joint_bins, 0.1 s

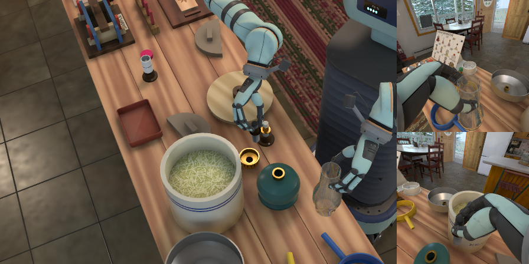R joints 77 59 -62 117 65 -78 137, 563 -75 268, 21 55 -80, 94 -35 0, 12, tips 13 27 104, 18 51 105, 3 53 105. L joints 52 24 -10 114 148 128 -143, 594 164 314, 41 -49 -77, -76 -65 1, 36, tips 13 -14 104, 17 -63 106, 4 -62 106. Torso joints 243. Base. Camera 1182 441 1367, -38 -45 -81, -66 75 -10

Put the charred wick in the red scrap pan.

128 139 131 128 137 130 121 0 128 128 128 128 128 128 128 128 128 128 128 128 128 128 128 128 66 128 128 128 128 128 128 128 128 128 128 128 128 128
